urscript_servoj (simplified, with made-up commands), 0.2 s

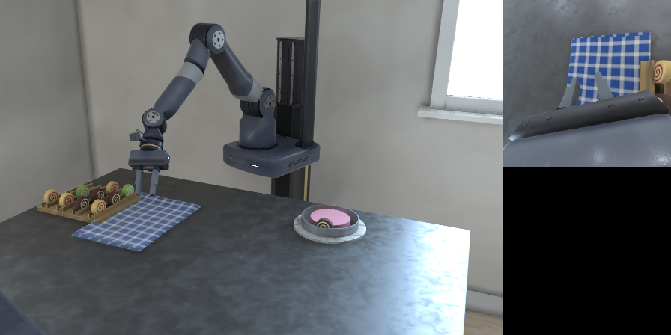R joints -2 52 78 59 27 99, 683 114 846, 52 41 -75, 59 -81 -4, 32. Torso joints 448. Base. Camera 1459 1218 1376, -71 -63 -33, -67 74 1
servoj([-0.0432, 0.9036, 1.3591, 1.0253, 0.4712, 1.7264])
rq_move(181)
set_torso([0.448])
set_base([0.000, 0.000, 0.0000])

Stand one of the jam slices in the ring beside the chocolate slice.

servoj([0.0167, 0.9404, 1.3031, 1.0399, 0.4254, 1.7452])
